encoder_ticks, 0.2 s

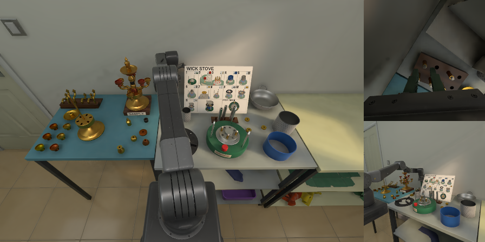R joints -9 86 11 0 83 59, 839 58 874, 0 0 -100, -77 -64 0, 25. Torso joints 535. Base. Head 0 48. Camera -88 1 1575, 67 0 -75, 0 -100 0
1944,3029,2173,2045,2990,2723,25,535,0,0,2048,2049,2595

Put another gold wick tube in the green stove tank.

1944,3030,2171,2045,2992,2723,25,535,0,0,2048,2049,2595
